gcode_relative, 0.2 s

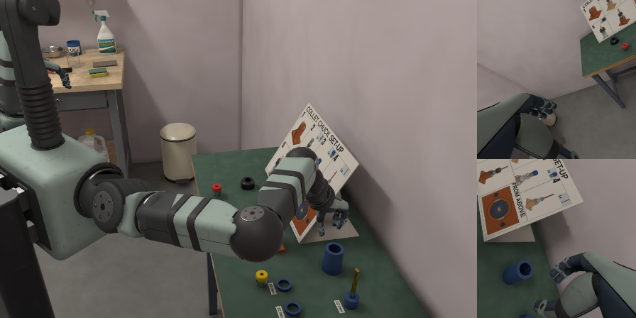R 471 -472 191, -2 -8 -100, 97 -23 0, 38, tips 13 14 105, 20 65 105, 5 65 106, -8 34 55. L 303 419 373, 0 0 -100, -100 0 0, 81, tips 13 10 103, 18 -89 104, 3 -89 105, -11 -90 102. Base. Camera -332 -832 895, 67 54 -51, 63 -77 1

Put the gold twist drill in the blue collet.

T1 G91 G1 X-8.4 Y-44.3 Z-10.7 A2.4 B-0.5 C-1.7 S38.2
T2 G91 G1 X0.4 Y-0.6 Z0.1
